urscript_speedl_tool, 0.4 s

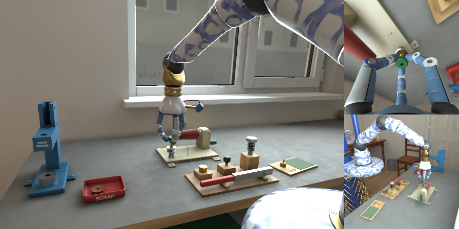R 6 243 715, 0 100 0, -73 0 -68, 21, tips 0 -18 146, 16 9 146, -16 10 145. Base. Camera 325, 1 22 98, 100 -3 0

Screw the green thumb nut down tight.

speedl(in_tool([0.000, 0.000, 0.000, 0.00, 0.01, 2.05]), a=5)
rq_move(245)
set_thumb([0.000, 0.000, 0.000])
set_index([0.001, 0.002, 0.003])
set_middle([-0.002, 0.000, 0.005])
set_base([0.000, 0.000, 0.000])
